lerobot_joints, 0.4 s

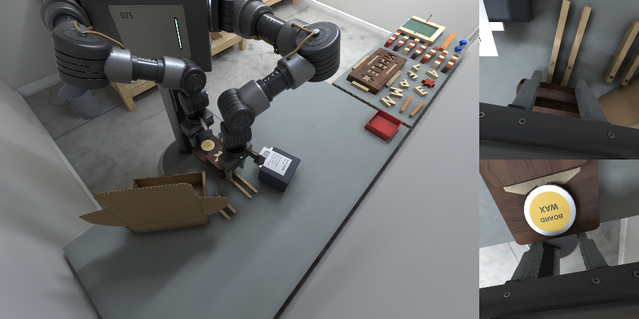R joints 101 -22 -110 97 -66 8 -12, 349 116 922, -2 -1 -100, 65 -76 0, 50. L joints 102 31 -118 110 -66 1 27, 493 238 924, 2 1 -100, 65 -76 0, 50. Torso joints 761. Base. Camera 871 190 1594, -53 9 -84, 10 99 4
{"right_j1.pos": 100.8, "right_j2.pos": -21.9, "right_j3.pos": -109.7, "right_j4.pos": 96.8, "right_j5.pos": -65.6, "right_j6.pos": 8.4, "right_j7.pos": -11.7, "right_grip.pos": 46, "left_j1.pos": 102.3, "left_j2.pos": 31.0, "left_j3.pos": -118.5, "left_j4.pos": 110.1, "left_j5.pos": -66.4, "left_j6.pos": 1.3, "left_j7.pos": 27.5, "left_grip.pos": 46, "t1.pos": 761.0, "forward.pos": 0.0, "left.pos": 0.0, "turn_left.pos": 0.0}

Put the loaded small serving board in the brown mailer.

{"right_j1.pos": 106.0, "right_j2.pos": -17.9, "right_j3.pos": -106.5, "right_j4.pos": 99.8, "right_j5.pos": -66.1, "right_j6.pos": 11.3, "right_j7.pos": -18.2, "right_grip.pos": 46, "left_j1.pos": 107.0, "left_j2.pos": 31.2, "left_j3.pos": -116.7, "left_j4.pos": 112.3, "left_j5.pos": -68.3, "left_j6.pos": 6.8, "left_j7.pos": 35.2, "left_grip.pos": 45, "t1.pos": 759.8, "forward.pos": -0.3, "left.pos": 0.0, "turn_left.pos": 0.0}
